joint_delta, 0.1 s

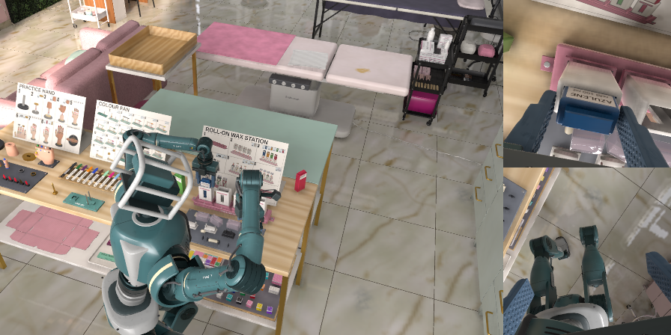R joints 152 42 -109 109 -40 100 -116, 311 -166 390, 0 0 -100, 0 -100 0, 110. L joints 104 81 -104 114 -89 89 -102, 380 389 121, 1 1 -100, 71 -70 -1, 59. Torso joints 352. Base. Camera -165 -1052 1466, 37 68 -63, 89 -45 4

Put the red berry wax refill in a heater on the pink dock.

L518499521498518533500500 B500500500
